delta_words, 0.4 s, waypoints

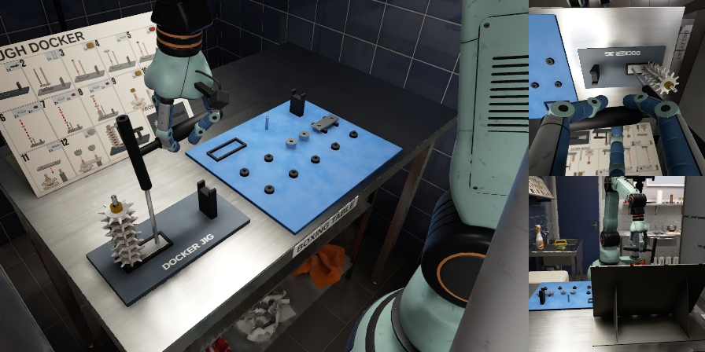R -121 366 523, -11 99 2, -97 -10 -24, 29, tips 0 -22 146, 18 8 145, -22 13 147. Base. Camera 598, 3 65 76, 100 -4 0

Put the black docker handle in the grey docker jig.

R left 2 down 8 near 1 tipright 1 close 15t500500500i498502500m505497498 B500500500
